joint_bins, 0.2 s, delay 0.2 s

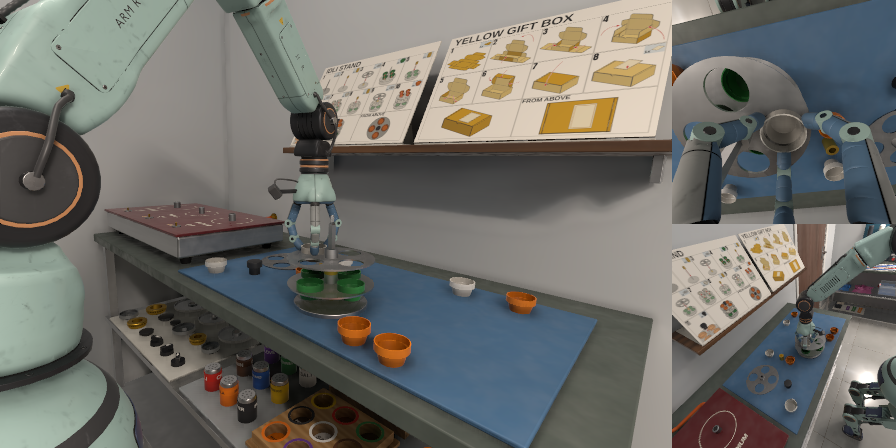R joints -12 18 106 -4 46 -36, 439 91 121, 0 -1 -100, 64 77 -1, 48, tips 0 -32 146, 27 15 146, -28 16 146. Torso joints 230. Base. Camera -63 -448 291, 72 68 -17, 69 -72 2

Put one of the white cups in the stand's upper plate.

128 128 128 128 129 128 95 128 123 129 133 131 129 123 131 129 128 128 128 128
